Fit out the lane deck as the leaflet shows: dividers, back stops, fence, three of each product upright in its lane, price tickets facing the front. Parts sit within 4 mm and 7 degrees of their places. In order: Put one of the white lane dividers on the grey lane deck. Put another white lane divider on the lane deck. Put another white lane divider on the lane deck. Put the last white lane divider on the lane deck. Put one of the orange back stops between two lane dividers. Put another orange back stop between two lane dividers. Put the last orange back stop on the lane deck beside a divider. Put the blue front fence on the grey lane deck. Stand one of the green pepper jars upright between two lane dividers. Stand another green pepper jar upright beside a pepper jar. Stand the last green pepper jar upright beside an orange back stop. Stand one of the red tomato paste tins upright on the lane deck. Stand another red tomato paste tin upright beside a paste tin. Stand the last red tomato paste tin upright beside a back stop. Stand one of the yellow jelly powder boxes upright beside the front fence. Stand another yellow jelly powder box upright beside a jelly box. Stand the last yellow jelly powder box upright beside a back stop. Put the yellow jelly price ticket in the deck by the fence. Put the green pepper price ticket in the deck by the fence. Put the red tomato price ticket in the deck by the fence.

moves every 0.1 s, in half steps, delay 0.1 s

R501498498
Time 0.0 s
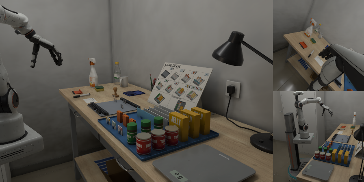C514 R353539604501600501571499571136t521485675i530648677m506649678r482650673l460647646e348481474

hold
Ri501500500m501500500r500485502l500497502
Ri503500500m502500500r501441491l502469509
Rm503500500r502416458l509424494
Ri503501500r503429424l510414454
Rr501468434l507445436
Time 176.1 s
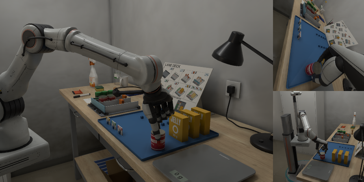C514 R521589445521598496512502599031t522529676i522601678m509562604r486557593l470555583e414501450

R498468500t501519497i502483496m500500495r500500496l501501496
R494444510t501518497m500500496r500500496
R490428525m500500496r500501496l501501497
R483428549m500500496r500501496l500501497
R475436576m500500496r500501496l500501497
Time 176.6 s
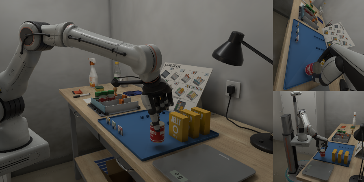C514 R520579447521598496512501599030t521530676i522601678m509562596r486557586l470557577e411498451

R468452590m500500496r499501496l500501497
R467464596m500501497r499501497l500501497
R466472599
R466478599m500502498r500502498l500501499
R464482601
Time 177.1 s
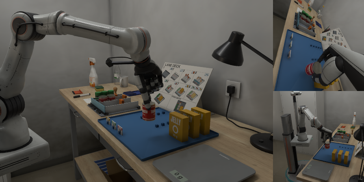C514 R512567471522598495512502599030t521530676i522601678m509563590r486558581l469558573e399489462

R464486601
R462488601
R464490599
R465492603
R464494601
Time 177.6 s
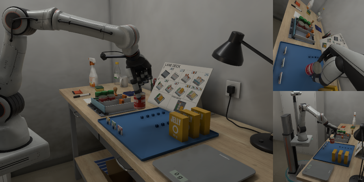C514 R503564499521598495513502599031t521530676i522601678m509564589r486560580l469559572e388484470

R464496599
R465496603
R464496601
R464496601
R464498601
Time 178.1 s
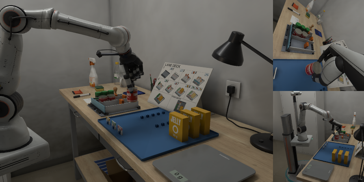C514 R494563528521598495513502599031t521530676i522601678m509564589r486560580l469559572e382482475

R466500601
R466500599
R464500601
R466500599
R466502601
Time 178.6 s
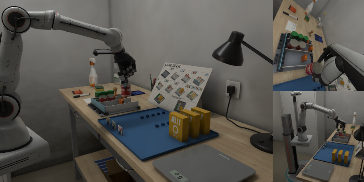C514 R484564556521598495513502599031t521530676i522601678m509564589r486560580l469559572e380482480

R468502600
R468504598
R470506591
R472508581
R478512563
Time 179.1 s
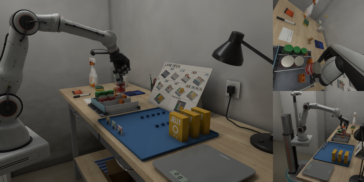C514 R475566584521598495513502599031t521530676i522601678m509564589r486560580l469559572e383485489

R485516543
R494514520
R499506506
hold
hold
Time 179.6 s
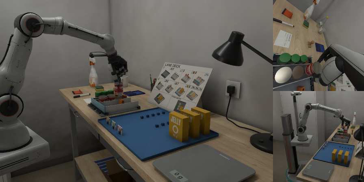C514 R472569595522598496512501599031t521530676i522601678m509564589r486560580l469559572e385486494

hold
hold
hold
R501498494
hold
hold
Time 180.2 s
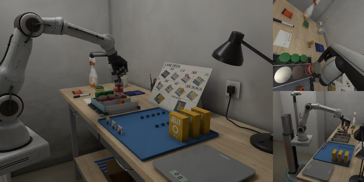C514 R472569594522598497512501599031t521530676i522601678m509564589r486560580l469559572e385486493

hold
R498500500
R498502500499500502500
R498506500
R500508498
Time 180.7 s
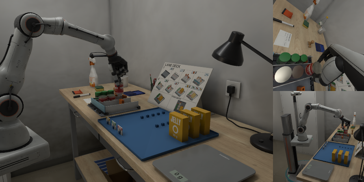C514 R472570594521598496512501599031t521530676i522601678m509564589r486560580l469559572e385487494

R495508495
R492506494
R493504496
R497504497
R500506498
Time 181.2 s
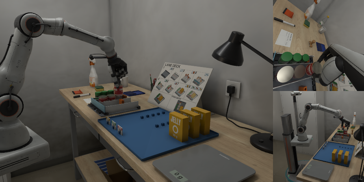C514 R471573594521598496512501599031t521530676i522601678m509564589r486560580l469559572e385486494

R500508498
R500512498
R500518498
R500526498
R500532498
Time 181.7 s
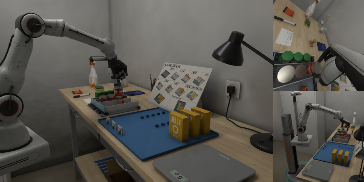C514 R471576594521598496512502599031t521530676i522601678m509564589r486560580l469559572e386487494

R500534498
R500530498
R500524498
R501516498
R500512498
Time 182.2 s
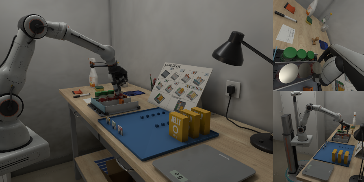C514 R471585594521598496512502599031t521530676i522601678m509564589r486560580l469559572e388488496

R500510498
R500508498
R500506498
hold
hold
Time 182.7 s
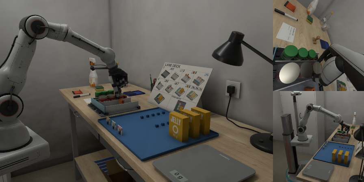C514 R471588594521598496512501599031t521530676i522600678m509564589r486560580l469559572e389489497

Rt501509499i501492499
Rt501500500i500500501
Rt500499500i500501500
Rt500499500i500501500
R498498499t500498500i500502499
Rt500498500i500503500
R499492496t500491500i500509500m500498506r500500504l501498504
R501490496t500487500i500514500m500499508r500498505l500498504
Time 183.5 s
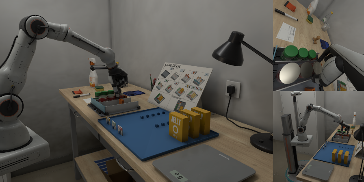C514 R471588594521598496512502599036t521527677i522605678m509564589r486560580l469559572e389489497

R503476493502502500500t500484500i499517500m500499508r500496507l501498508
R507460486502506500500t500485500i499516500m500500509r500498508l501498506
R517448467504518499500m500499508l500500504
R529448448506528501500r500501505l500500502
R534456436507534503500m500500503r500500503l500500503
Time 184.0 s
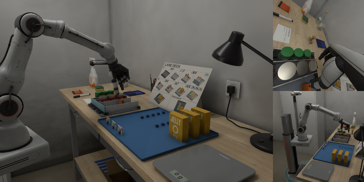C514 R474579589521598497522499598067t521506677i521627678m509562603r486557591l469556581e386486493

R537468432507536503500
R538478434506536501500r500500501
R539480431506536501500
R538484434506536501500
R538488434506536501500
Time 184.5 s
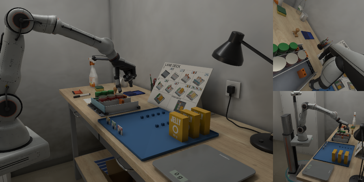C514 R485572571517598498553492584068t521505677i521627678m509562605r486557593l469556584e380483484

R537490432506536499500
R537492432504536499500
R537492432504536501500
R539494431506536501500
R539496431506538501500
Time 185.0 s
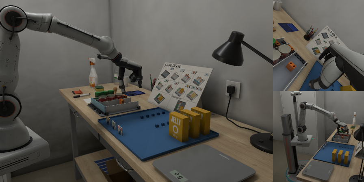C514 R495570553515599500579488560068t521505677i521627678m509562605r486557593l469556584e376482480

R536496434504536501500
R537496432504536499500
R537498432506536499500
R537500432506538501500
R539500431504538501500
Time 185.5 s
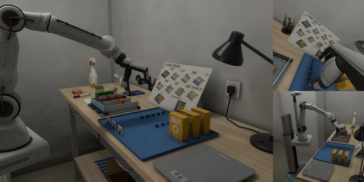C514 R506569535514599503595485529068t521505677i521627678m509562605r486557593l469556584e376481477

R538498434504536501500
R536498434506536501500
R537500432506536499500
R538502434504536499500
R537502432504538501500
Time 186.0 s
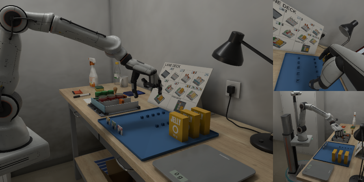C514 R516569516514599505599486493068t521505677i521627678m509562605r486557593l469556584e380482477

R538500434504536501500
R537500432504536501500
R536502434506536501500
R538502434506538501500
R536502436504536501500
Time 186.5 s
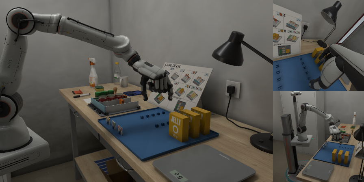C514 R527569498515599508591490459068t521505677i521627678m509562605r486557593l469556584e387484477

R538502434504538501500
R536504434506538501500
R536506434506536501500
R538508434506536501500
R536508436506536501500
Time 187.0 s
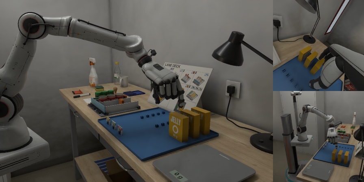C514 R537570480516598510571495430068t521505677i521627678m509562605r486557593l469556584e398489477

R533510439504534501500
R525514451504528501500
R518516465502520500500
R508508484
hold
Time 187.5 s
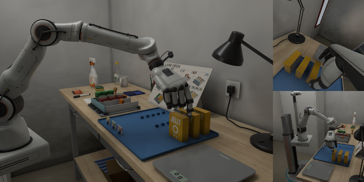C514 R545574467518598510551500414068t521505677i521627678m509562605r486557593l469556584e410495476

hold
R496498499500500500500
R498498499
hold
R496498501
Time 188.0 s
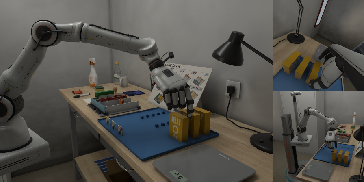C514 R545574466518598510551499414068t521505677i521627678m509562605r486557593l469556584e411496476

R496502501
R496506501501500498500
R496514501
R496518501
R496520501
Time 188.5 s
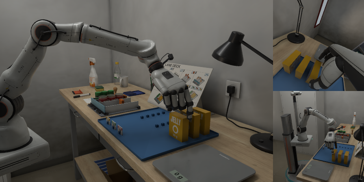C514 R545577467519598511551500414068t521505677i521627678m509562605r486557593l469556584e411496476

R496520499
R498516499
R498510500
hold
hold
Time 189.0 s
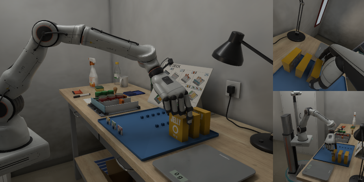C514 R545582467519598511551500414068t521505677i521627678m509562605r486557593l469556584e412496476

hold
hold
hold
R494498501
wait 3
Rt500505500i500495500
hold
Rt500505500i500495500
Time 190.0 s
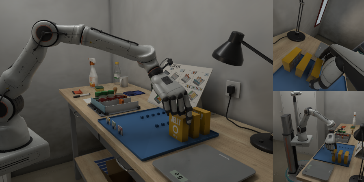C514 R545582467519598511551500414067t521506677i521626678m509562605r486557593l469556584e411496476

Rt500505500i500495500
Rt500505500i500495500
Rt500504500i500495500
Rt500501500i500499500
Rt500505500i501495500m500500499r500500499l501500499
Rt500510500i501491500m500499495r500500496l501501496
Rt500513500i501487500
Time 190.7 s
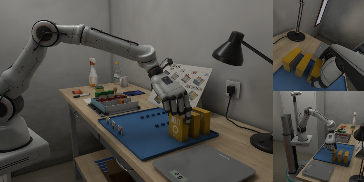C514 R545582467519598511551500414057t521513677i521619678m509562605r486557593l470556584e411496476

R498486500m500500495r500500496l501501496
R498470500t501513499i501486499m500500495r500500496l501501497
R490450509r500500496l500501497
R476436522i501487499m500500496r499501496l500500497
R460436540m500500496r499501496l500500497
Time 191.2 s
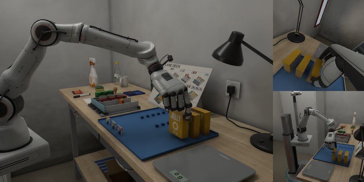C514 R544576468519598511551500414054t521514677i521617678m509561597r486557587l470558578e410495476

R444450557m500500496r500501496l500501497
R431466566m500500496r500501496l500501497
R427472573
R429482572m500502498r499502498l500501498
R427486575
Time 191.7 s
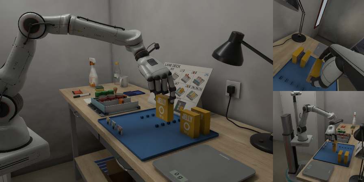C514 R529564483520597510551499414054t521514677i521617678m509562591r486558581l469559573e396488479

R427490575m500502498r499502499
R427492575
R427496573
R425496575501500504500
R425498575
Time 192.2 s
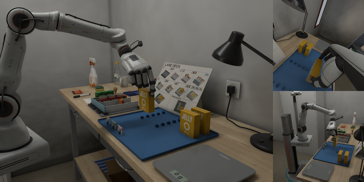C514 R510562504520597510551499414055t521514677i521617678m509564589r485560580l469560572e383483481

R427500575
R429500572
R429500574
R429500574
R427502575
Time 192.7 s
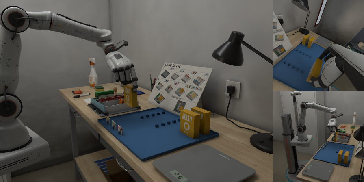C514 R490561525520597510550499414055t521514677i521617678m509564589r485560580l469560572e376482482

R427504573
R429504572
R429504574
R429506574
R434510569
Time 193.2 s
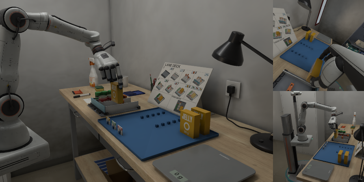C514 R470562545520598510550499414055t521514677i521617678m509564589r485560580l469560572e373482486

R442512559500498502500
R457514545
R472518529
R483518514
hold
